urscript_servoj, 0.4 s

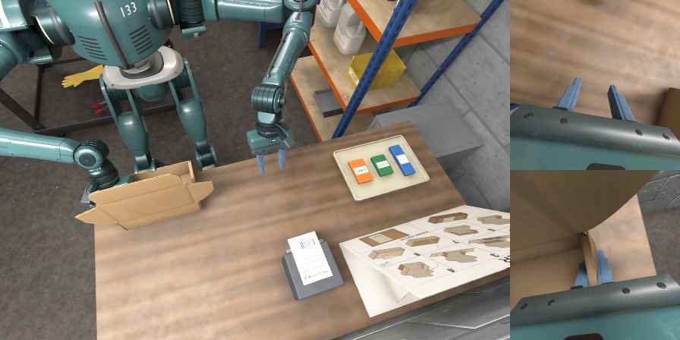R joints 88 32 -106 104 -131 68 -95, 541 -106 877, 56 0 -83, 1 -100 0, 9. L joints 101 63 -104 102 80 -68 42, 532 327 954, 37 0 -93, 1 -100 0, 47. Torso joints 372. Base. Camera 849 170 1623, -43 15 -89, 28 96 2
servoj([1.5432, 0.5544, -1.8470, 1.8172, -2.2796, 1.1818, -1.6633]) # right
rq_move(234) # right
servoj([1.7696, 1.0939, -1.8230, 1.7720, 1.3954, -1.1853, 0.7342]) # left
rq_move(145) # left
set_torso([0.372])
set_base([0.000, 0.000, 0.0000])

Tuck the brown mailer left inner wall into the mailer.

servoj([1.5460, 0.5556, -1.8388, 1.7604, -2.2509, 1.1363, -1.7217]) # right
rq_move(255) # right
servoj([1.7689, 1.0950, -1.8281, 1.3421, 1.6120, -1.2657, 0.2534]) # left
rq_move(129) # left
set_base([0.000, 0.000, -0.0001])
